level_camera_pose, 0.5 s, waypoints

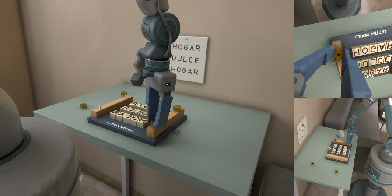R 22 252 557, -4 100 6, -49 -8 87, 26. Base. Camera 311, 1 32 95, 100 -2 0
R506563389496600506451492587026 B500500500

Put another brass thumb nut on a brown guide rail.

R507563389501600508513492599014
